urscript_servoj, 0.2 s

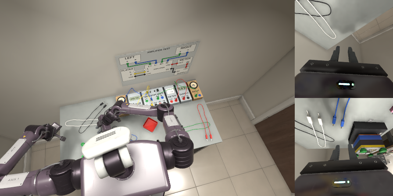R joints 53 7 -86 75 -47 -7 41, 384 200 922, -12 63 -77, -98 -19 0, 27. L joints 42 89 -71 109 -46 -27 149, 417 471 959, 32 20 -93, -71 70 -9, 27. Torso joints 872. Base. Camera -6 -67 2067, 44 -9 -89, -20 -98 0
servoj([0.9336, 0.1212, -1.5050, 1.3175, -0.8245, -0.1153, 0.7158]) # right
rq_move(193) # right
servoj([0.7293, 1.5509, -1.2401, 1.9040, -0.8079, -0.4649, 2.5961]) # left
rq_move(193) # left
set_torso([0.872])
set_base([0.000, 0.000, 0.0000])

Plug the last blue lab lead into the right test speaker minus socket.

servoj([0.8621, 0.0919, -1.5433, 1.2039, -0.7302, -0.1052, 0.6397]) # right
servoj([0.7293, 1.5512, -1.2400, 1.9055, -0.8081, -0.4658, 2.5970]) # left
set_base([0.000, 0.000, 0.0004])
